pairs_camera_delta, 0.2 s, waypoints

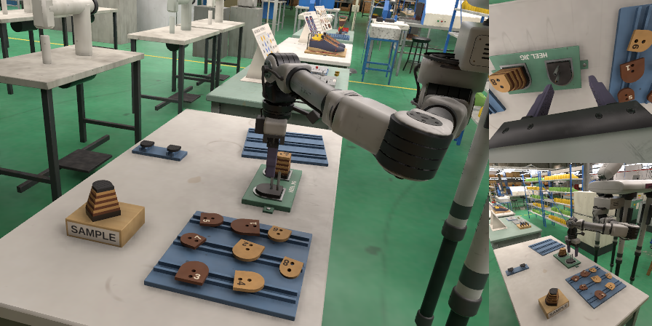R 63 4 1010, -8 91 40, -12 39 -91, 68. Base. Camera 494, 8 -92 -39

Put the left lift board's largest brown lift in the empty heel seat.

position x=-31 y=+49 z=-86 rotation rx=-0.2 ry=-0.3 rz=-0.1 | base forward=+0 left=+0 turn_left=+0.0
